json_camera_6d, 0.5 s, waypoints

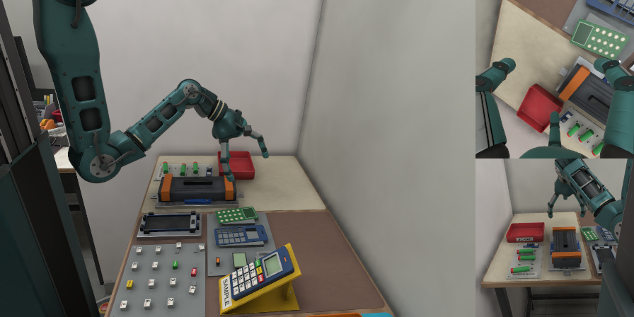R 9 9 802, 29 83 47, -95 30 6, 130, tips 0 -74 152, 64 37 153, -64 37 153. Base. Camera 496, 5 -88 -46
{"arm": {"position": [0.009, 0.009, 0.802], "rotation": [0.089, 0.466, -0.880, -0.953, 0.298, 0.061], "gripper": 0.130, "thumb": [0.000, -0.074, 0.152], "index": [0.064, 0.037, 0.153], "middle": [-0.064, 0.037, 0.153]}, "base": [0.000, 0.000, 0.000]}

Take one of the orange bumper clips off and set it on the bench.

{"arm": {"position": [0.001, 0.062, 0.842], "rotation": [0.106, 0.464, -0.879, -0.951, 0.305, 0.046], "gripper": 0.130, "thumb": [0.000, -0.072, 0.152], "index": [0.063, 0.036, 0.153], "middle": [-0.063, 0.036, 0.153]}, "base": [0.000, 0.000, 0.000]}
